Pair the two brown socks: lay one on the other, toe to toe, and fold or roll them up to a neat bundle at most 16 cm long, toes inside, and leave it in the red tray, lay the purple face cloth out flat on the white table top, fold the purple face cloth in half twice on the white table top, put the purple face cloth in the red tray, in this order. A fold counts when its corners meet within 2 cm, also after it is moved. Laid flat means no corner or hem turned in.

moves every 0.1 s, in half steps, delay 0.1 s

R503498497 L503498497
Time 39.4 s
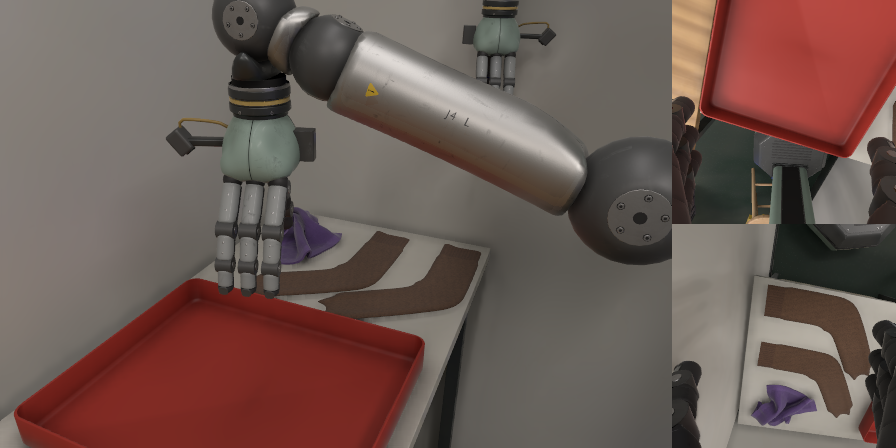C525 R568554498500600500485500401126t500425645i523574647m500574647r477574647e569434440 L481568381501600500516500599126t500576645i523426647m500426647r477426647e558540347

L500498497
L496500493497506505500
R502498499 L489502483493516511500
L481504474487526516500
L473504468481536521500
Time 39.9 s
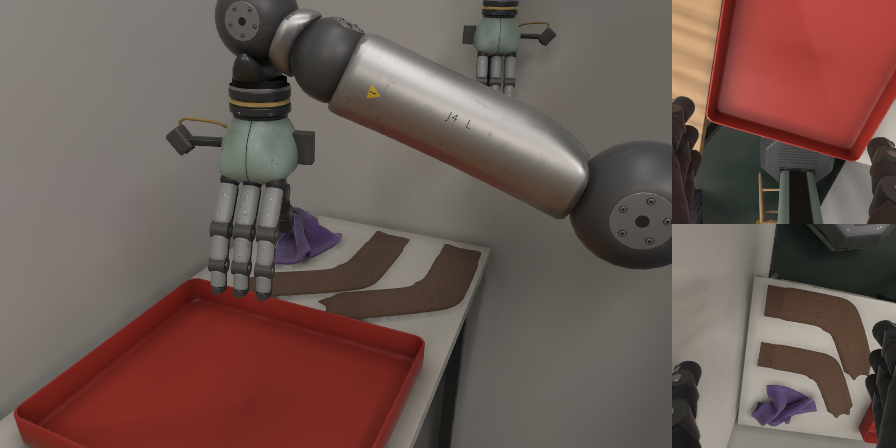C525 R568554498500600500485500401126t500425645i523574647m500574647r477574647e569434440 L479569380497600497521503598126t500576645i523426647m500426647r477426647e559540346

L471508465474546525500
L468510464468558527500
L469514466461570528500
L477520475455582524500
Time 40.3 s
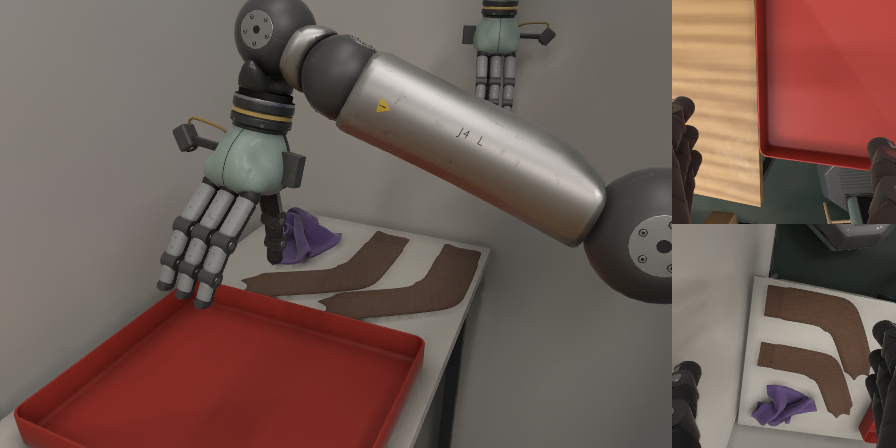C525 R568554498500600500485500401126t500425645i523574647m500574647r477574647e569434440 L472570373476596483550527582126t500576645i523426647m500426647r477426647e559543337

L487530487449594519500
L496532511443606516500
L503518547440618516500
L507488593440626519500
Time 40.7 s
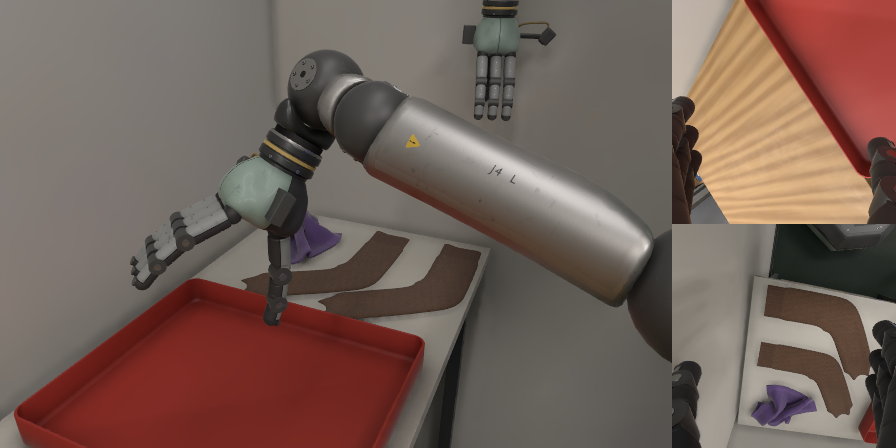C525 R568554498500600500485500401126t500425645i523574647m500574647r477574647e569434440 L467576370446581476580558515126t500576645i523426647m500426647r477426647e560546321

L513454635441634523500e463456471
L528438656436638527500e454444486
L552444652433638529500e450432493
L575468628429634528500e450422493
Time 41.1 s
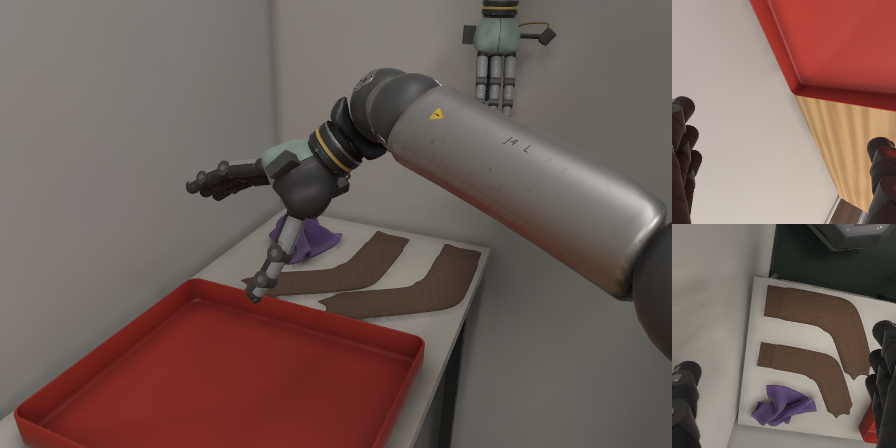C525 R568554498500600500485500401126t500425645i523574647m500574647r477574647e569434440 L470569397425565509535551422126t500576645i523426647m500426647r477426647e553537313

L594496591428628526500e455420490
L606522552425626523500e459418488
L610544513426622520500e464416488
L603556474426612515500e470418486
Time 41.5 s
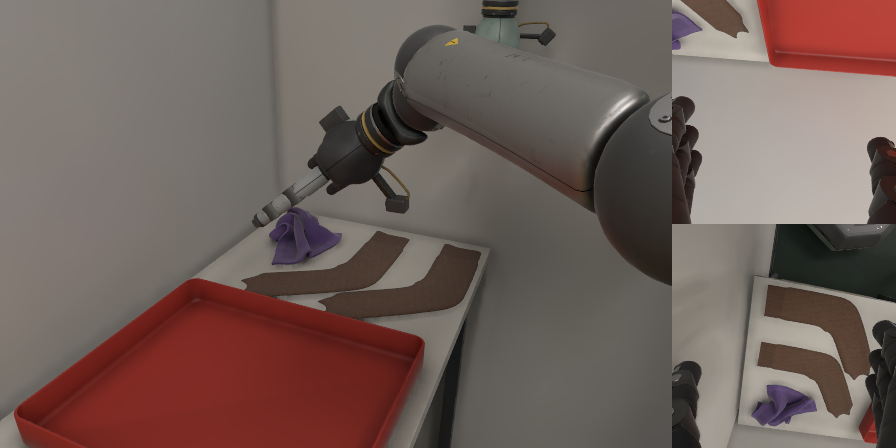C525 R568554499500600500485500401126t500425645i523574647m500574647r477574647e569434440 L489569419439567543441499419126t500576645i523426647m500426647r477426647e544520310

L597560438430604509500e476420486
L585556411436594501500e483428488
L575550393441584495500e487432487
L563536382445574491500e489434491
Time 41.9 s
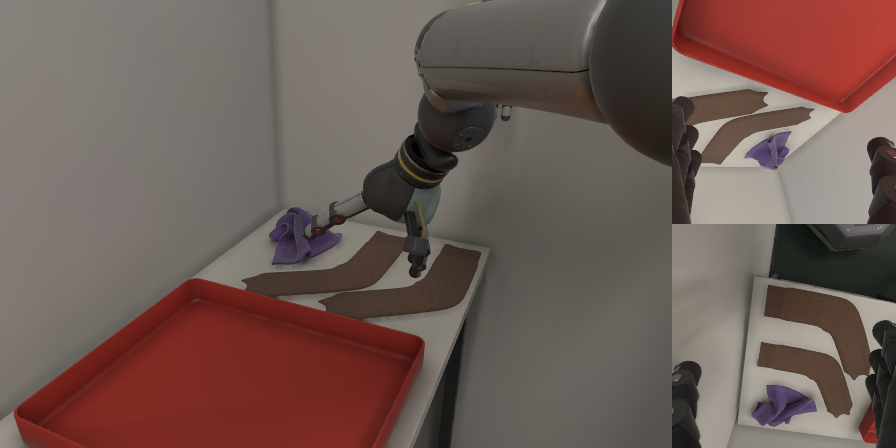C525 R568554498500600500485500401126t500425645i523574647m500574647r477574647e569434440 L511583407469587539405468495126t500576645i523426647m500426647r477426647e539504306

L555526381451564488500e492438491
L544514390460552486500e496450493
L538506398466542484500e498456494
L530500415473534486500e497462500
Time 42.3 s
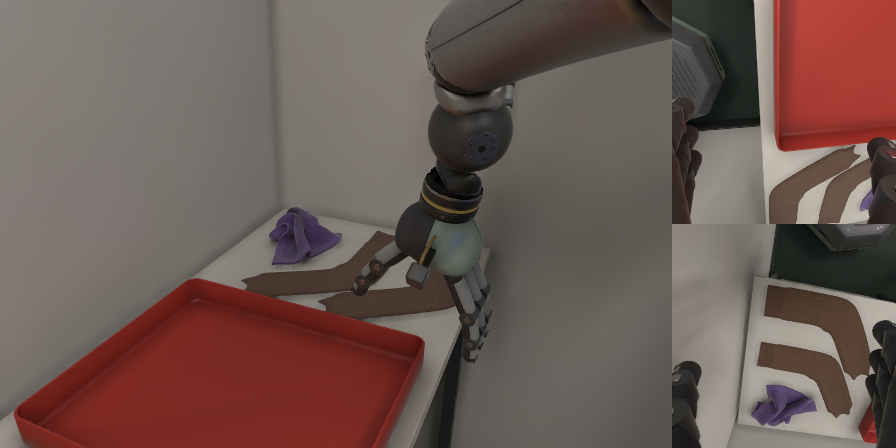C525 R568554498500600500485500401126t500425645i523574647m500574647r477574647e568434440 L524591381490598515415484549126t500576645i523426647m500426647r477426647e538492302

L523496437480524488500e498472501
L514494457487516490500e500482500
L508496478493508495500
L504498492
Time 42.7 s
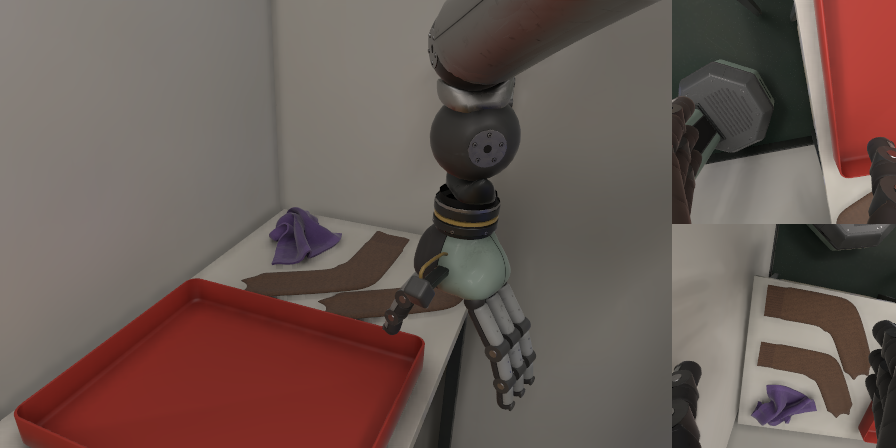C525 R568554498500600500485500401126t500425645i523574647m500574647r477574647e568434440 L529591365501600500425501567126t500576645i523426647m500426647r477426647e538485300

hold
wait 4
L503498500
hold
hold
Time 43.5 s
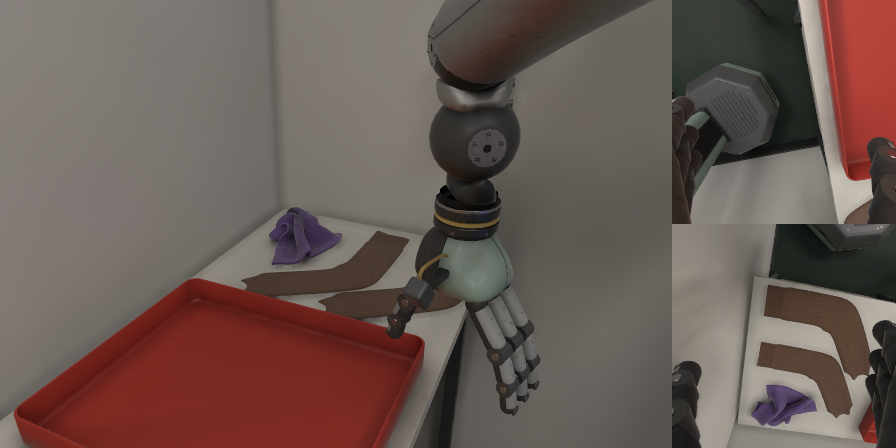C525 R568554498500600500485500401126t500425645i523574647m500574647r477574647e568434440 L530591364502600499426502567126t500576645i523426647m500426647r477426647e538485300

R500500497
R491502495500496503500t500503500i500496500m500496500r500496500 Lt500496500i500504500m500504500r500504500
R474508491501490507500t500507500i500493500m500493500r500493500 Lt500493500i500507500m500507500r500507500
R452516486502482514500t500510500i500491500m500491500r500491500 L503498497t500490500i500510500m500510500r500510500
R431522480501476517500t500510500i500490500m500490500r500490500 Lt500489500i500510500m500510500r500510500
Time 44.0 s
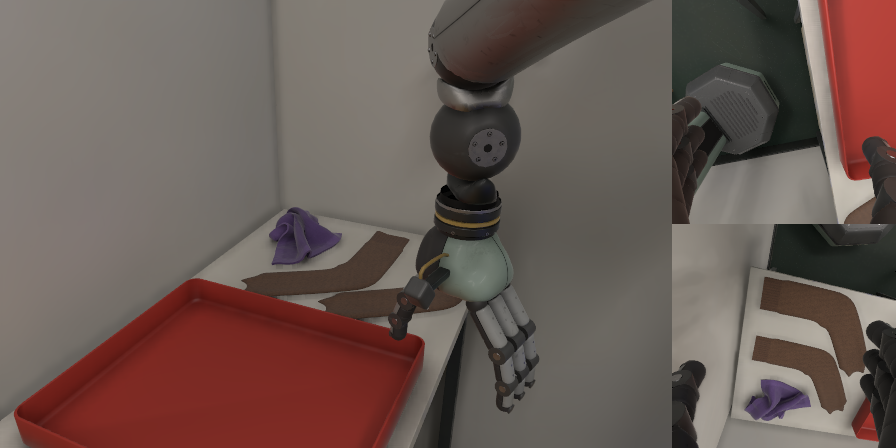C525 R564556497496600500490500401120t500430646i523568647m500568647r477568647e568435440 L530591364502600499426502567120t500570645i523432647m500432647r477432647e538485300

R420524476502474522500t500509499i500490499m500490499r500490499 Lt500491500i500510500m500510500r500510500
R416526474504472523500t500507499i500490499m500490499r500490499 Lt500493500i500510500m500510500r500510500
R416528474505470522500t500506500i500490500m500490500r500490500 L503498500t500494500i500511500m500511500r500511500
R416528474505472522500t500506500i500489500m500489500r500489500e486528493 Lt500494500i500511500m500511500r500511500
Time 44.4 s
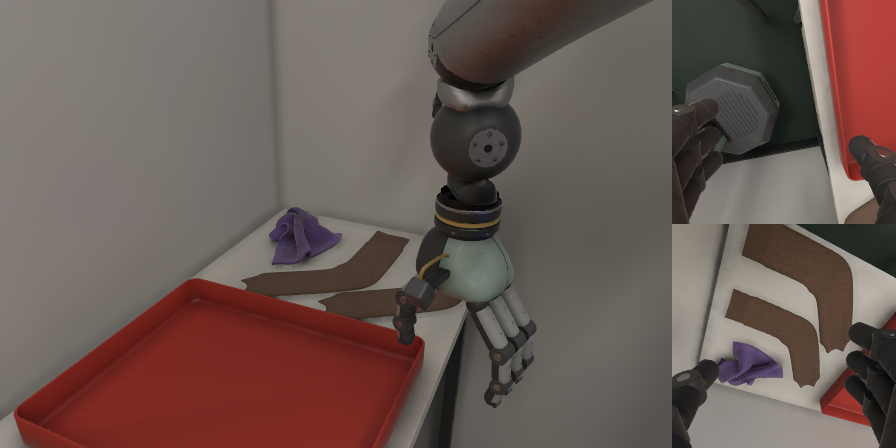C525 R546562492481598500510502401097t500440645i523555646m500555646r477555646e565439438 L530591364502600499426502567097t500560646i523445647m500445647r477445647e538485300

R416526474506472523500t500507500i500489500m500489500r500489500e486528493 Lt500493500i500511500m500511500r500511500
R416526474509472524500t500509500i500488500m500488500r500488500e484532493 Lt500492499i500511500m500511500r500511500
R414528472509472524500t500509500i500489500m500489500r500489500 Lt500491499i500511500m500511500r500511500
R416528474511474522500t500510500i500489500m500489500r500489500 Lt500491500i500512500m500512500r500512500
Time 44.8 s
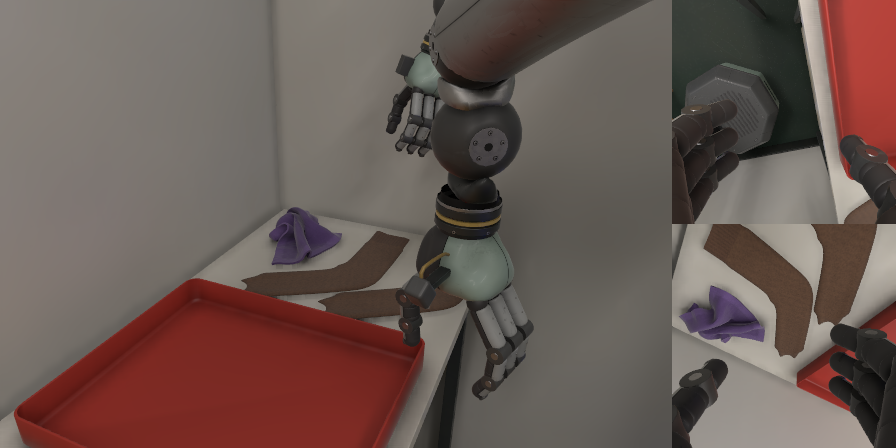C525 R526568486466594499530510405076t500447645i523541647m500541647r477541647e562445436 L530590364502600499426502567076t500552645i523458647m500458647r477458647e538485300

R416528474512474524500t500510500i500488500m500488500r500488500 Lt500490500i500512500m500512500r500512500
R416528474512474524500t500510499i500488500m500488500r500488500 Lt500490500i500505500m500505500r500505500
R416528474514474523500t500510500i500490500m500490500r500490500 Lt500490500i500505500m500505500r500505500
R414528475516474523500t500510500i500495500m500495500r500495500 Lt500490500
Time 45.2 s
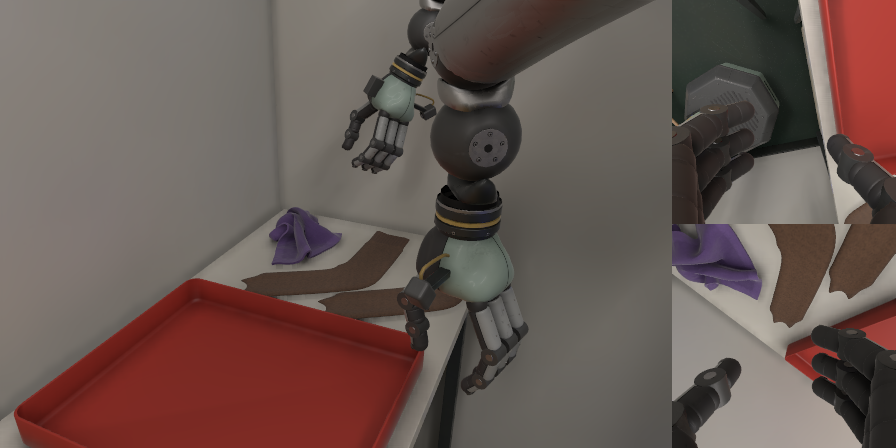C525 R507574480451587498546524414052t500458645i523528647m500528647r477528647e558454433 L530590364502600499426502567055t500542645i523469647m500469647r477469647e538485300

R417528475516476523500t500511500i500497500m500497500r500497500 Lt500489500
R416528474516476523500t500512500e489550496 Lt500494499i500504499m500504499r500504499
R416526474516478523500t500502500i500498500m500498500r500498500 Lt500499500i500501500m500501500r500501500
R417526475519478523500t500510498i500494499m500494499r500494499 Lt500498500
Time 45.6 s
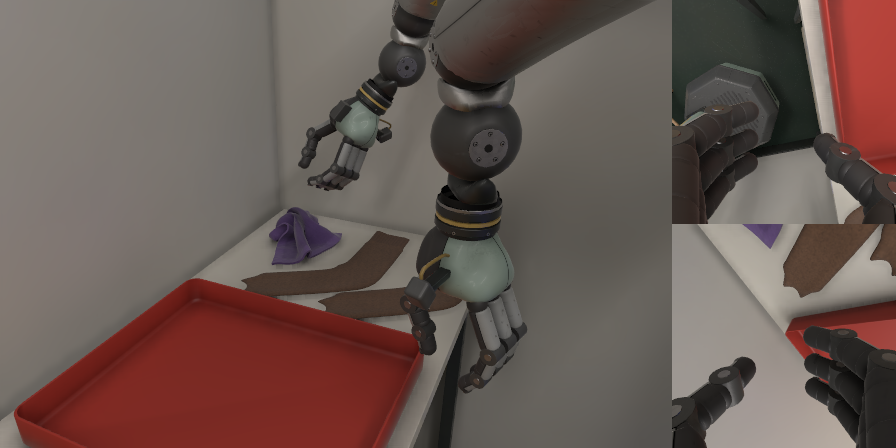C525 R487581474438578498555542428036t500470645i523523647m500523647r477523647e556465431 L530591364502600499426502567041t500532645i523473647m500473647r477473647e538485300

R417528475522480523500t500503500i500499500m500499500r500499500 L503498500498500501500t500497500i500499500m500499500r500499500
R415528477522480523500t500503499 Lt500497500
R415528477521480522500t500502500i500503500m500503500r500503500
R417528478522482523500i500502500m500502500r500502500
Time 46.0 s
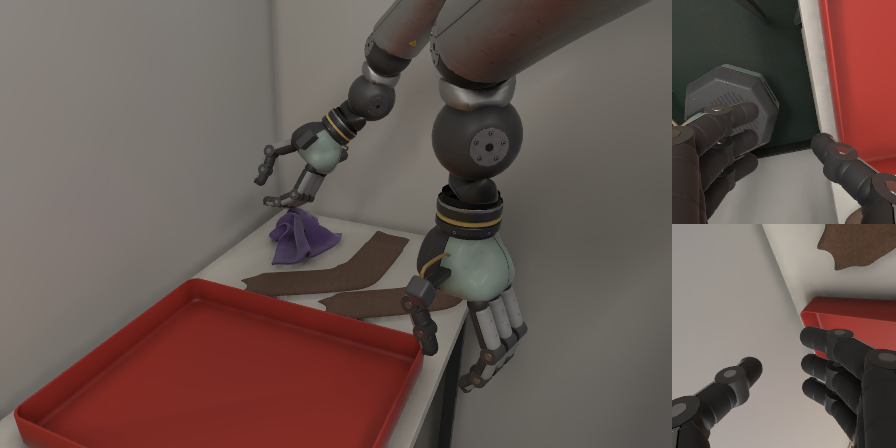C525 R468587467426567497557561445030t500474644i523521646m500521646r477521646e554478430 L530590364501600498426502567040t500530645i523472647m500472647r477472647e538485301

R421526480522484523500 L503498500
R425524482521486522500e507586515
R444516486516490516500e509574511
R467510491511494509500e509556508
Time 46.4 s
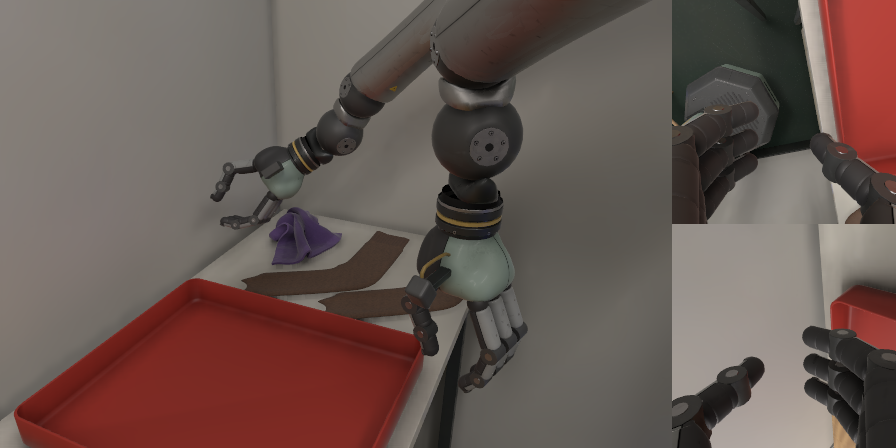C525 R450593462416555497552576462030t500476644i523523646m500523646r477523646e554495432 L530590364501600498426502567040t500530645i523472647m500472647r477472647e538485300

R485504497507498505500 L504498499
R499500498
hold
hold
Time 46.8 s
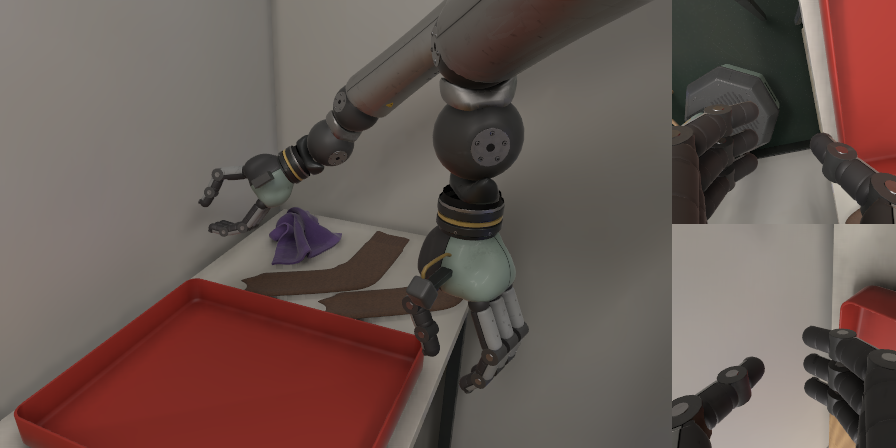C525 R447594461415553497550579466030t500476644i523523646m500523646r477523646e555501432 L530590364501600498426502567040t500530645i523472647m500472647r477472647e538485300

hold
hold
R504496502
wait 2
R504496502
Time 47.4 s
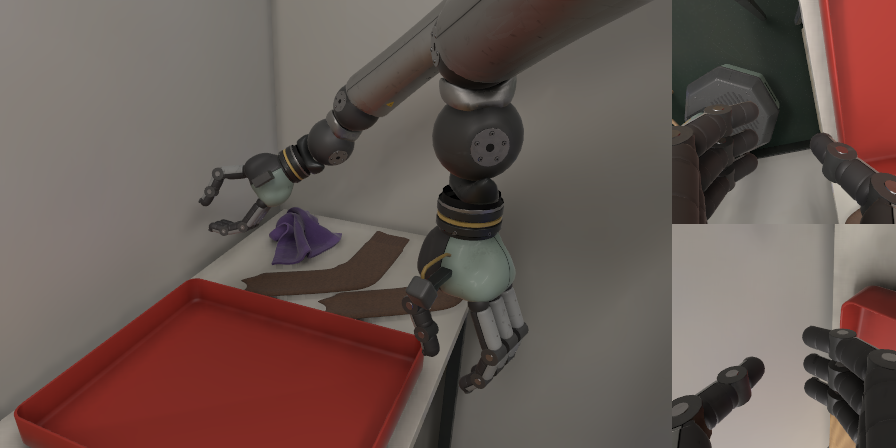C525 R447594462415552497550579465030t500476644i523523646m500523646r477523646e555501432 L530590364501600498426502567040t500530645i523472647m500472647r477472647e538485300

hold
hold
hold
R504498505503498500500
R506498513507496502500
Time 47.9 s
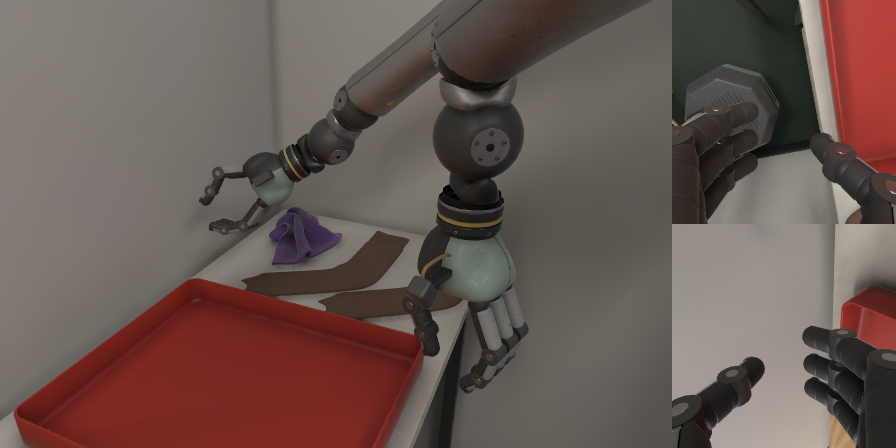C525 R447594462415552497550579466030t500476644i523523646m500523646r477523646e555501432 L530590364501600498426502567040t500530645i523472647m500472647r477472647e538485300

R508496522513494503500
R510496531517490504500
R511494538521486503500
R513494547527484504500
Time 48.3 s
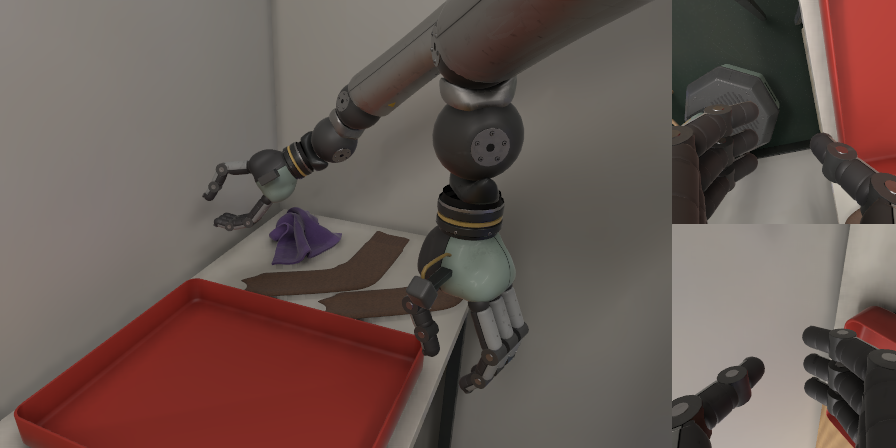C525 R448593467414551497550584477030t500476644i523523646m500523646r477523646e555502433 L530590364501600498426502567040t500530645i523472647m500472647r477472647e538485300

R514490551529482504500
R517490551534478503500e507530512
R518486553539474504500e509534511
R518482550544472505500
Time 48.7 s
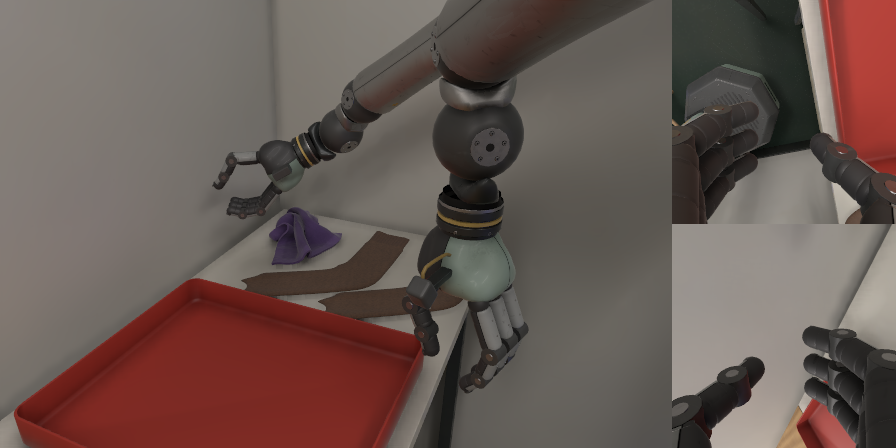C525 R451592478413549496549587506030t500476644i523523646m500523646r477523646e556506435 L530590364501600498426502567040t500530645i523472647m500472647r477472647e538485300

R518478550544468505500
R520480546547464503500
R522478539549462503500
R521474532551458502500
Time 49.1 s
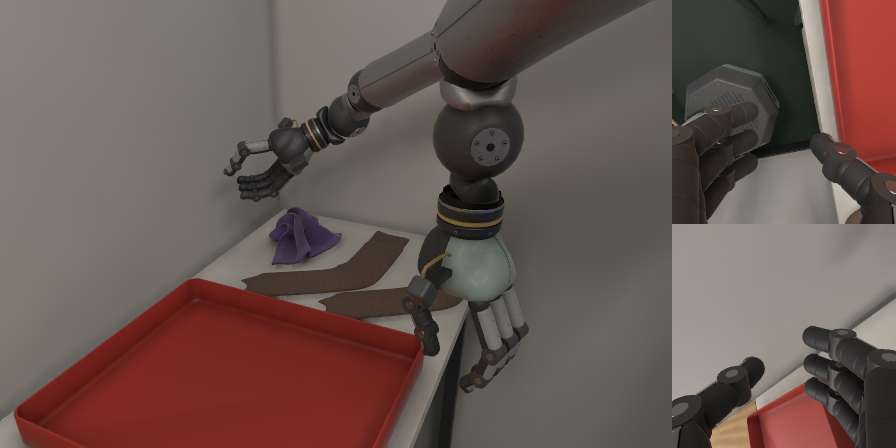C525 R454588488413549491539579547030t500476644i523523646m500523646r477523646e558512437 L530590364501600498426502567040t500530645i523472647m500472647r477472647e538485300

R521474522551454502500
R522476510551450502500
R524480501551448499500
R524482491550448497500
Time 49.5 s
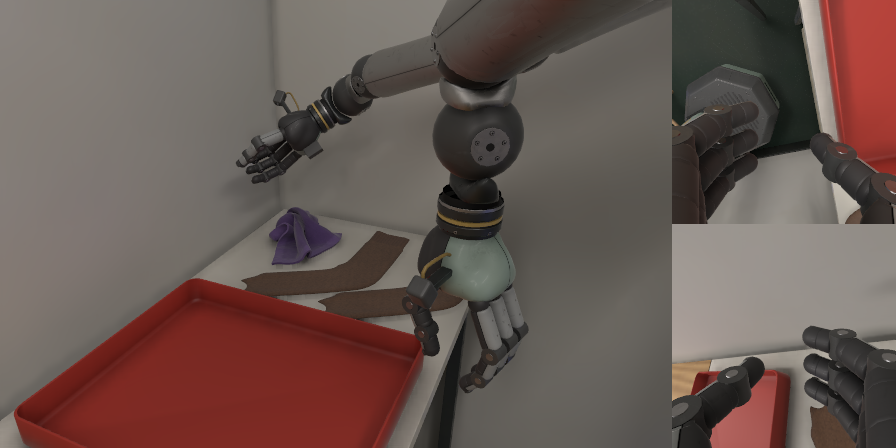C525 R458583492418553480515554583030t500476644i523523646m500523646r477523646e560519440 L530590364501600498426502567040t500530645i523472647m500472647r477472647e538485300

R525484480547444497500
R525488471544442497500
R527494464543442495500
R531498456540442495500
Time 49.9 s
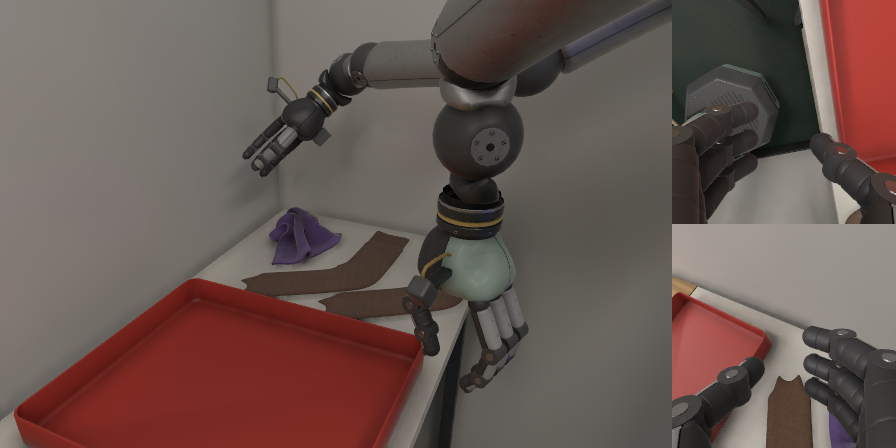C525 R464581487430564469476521595030t500476644i523523646m500523646r477523646e564527441 L530590364501600498426502567040t500530645i523472647m500472647r477472647e538485300

R531502450536442493500
R535508445535440492500e513520510
R538512445529442491500
R539514444525446489500
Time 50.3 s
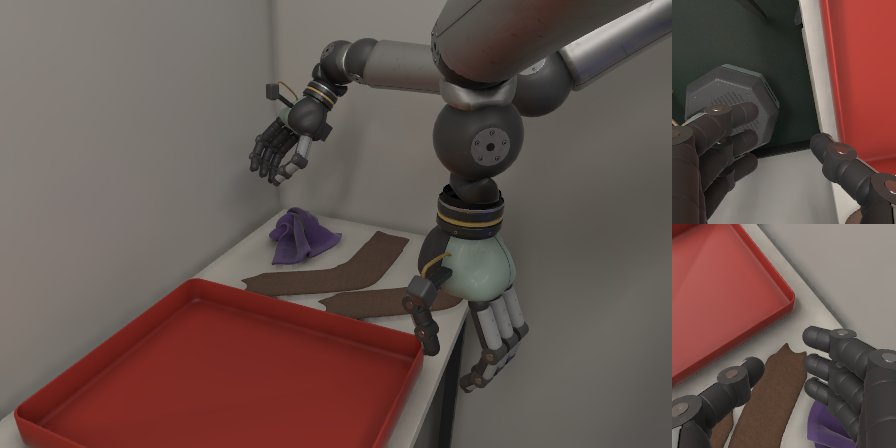C525 R471583476450577461437498578030t500476644i523523646m500523646r477523646e569534441 L530590364501600498426502567040t500530645i523472647m500472647r477472647e538485300

R539518444522448489500
R540518445519450492500
R541518450516454492500
R541518453512458490500
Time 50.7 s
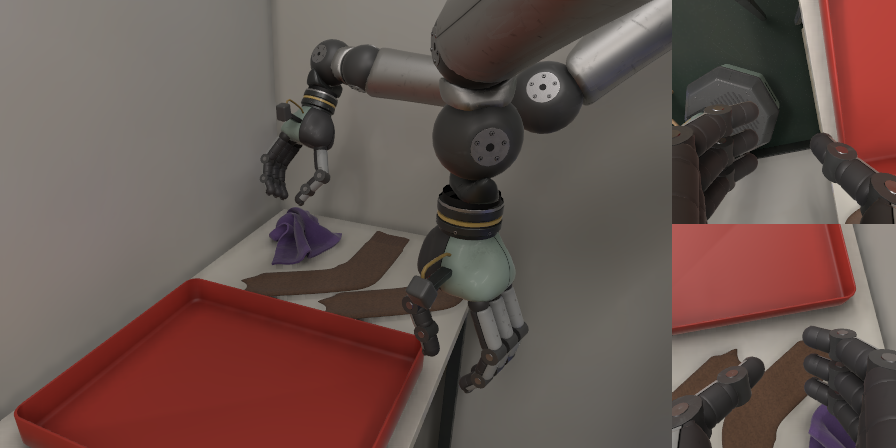C525 R480587464471587460412493548030t500476644i523523646m500523646r477523646e573540441 L530590364501600498426502567040t500530645i523472647m500472647r477472647e538485300

R538516458509464489500e502504506
R533514462508468491500
R528512468506474492500
R526510475505478493500
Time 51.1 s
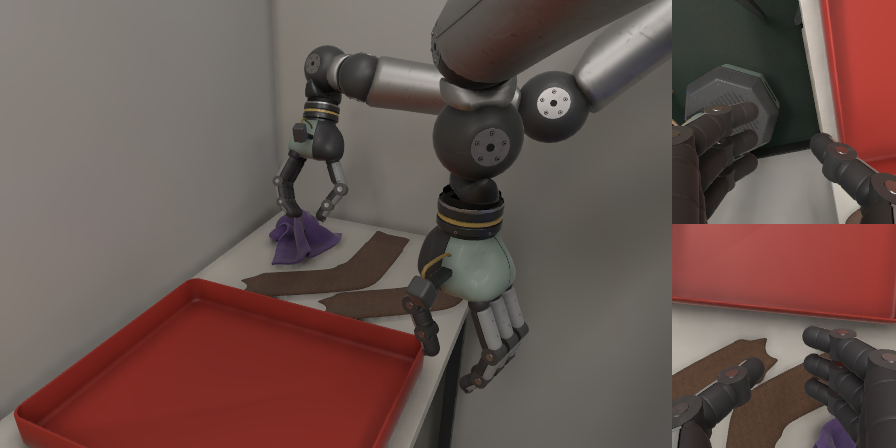C525 R488591455488591461403497522030t500476644i523523646m500523646r477523646e576543441 L530590364501600498426502567040t500530645i523472647m500472647r477472647e538485300

R522506482505484496500
R514504488503490497500
R507500496
R504498499
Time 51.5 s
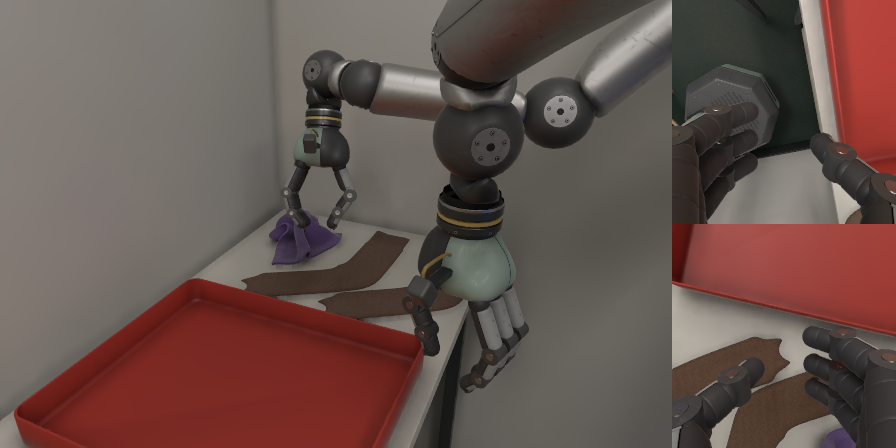C525 R492593452495593463401499512030t500476644i523523646m500523646r477523646e578545440 L530590364501600498426502567040t500530645i523472647m500472647r477472647e538485300

hold
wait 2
R516498497501496502500
R533496493505494503500
R555496485512490505500 L503496500
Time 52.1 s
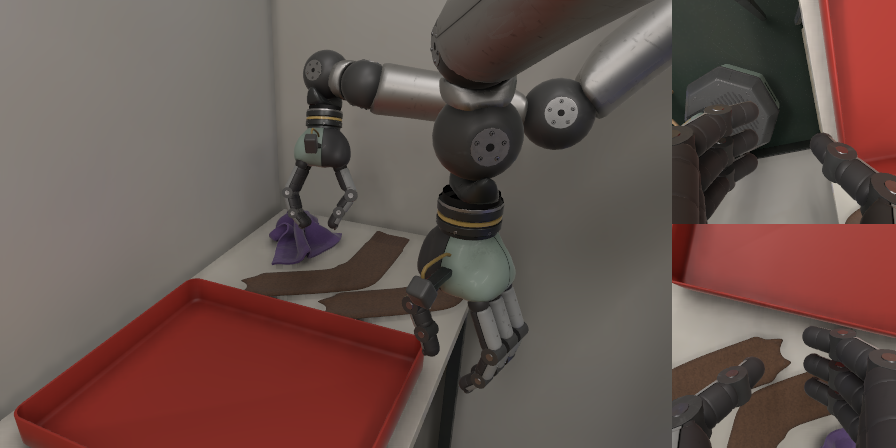C525 R492593452495593464401499511030t500476644i523523646m500523646r477523646e579546440 L530590364501600498426502567040t500530645i523472647m500472647r477472647e538485300

R573494481518488509500
R586492478519486510500e587560501 L503496500
R592492476519484510500 L501496502
R590494477519482507500 L501496502
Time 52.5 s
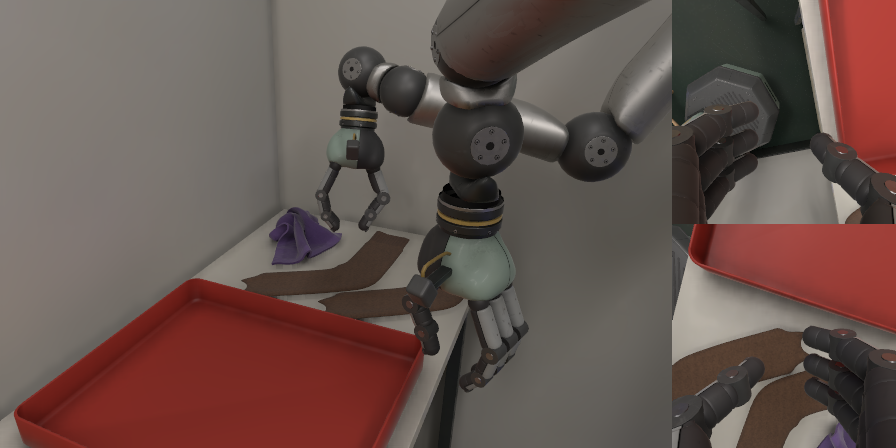C525 R507592449491596474400492502030t500476644i523523646m500523646r477523646e595559438 L530590364501600498426502567040t500530645i523472647m500472647r477472647e538485300

R590494477521482506500 L501496502
R590494477521482506500
R589494475519484507500
R586494478519484505500 L503496500
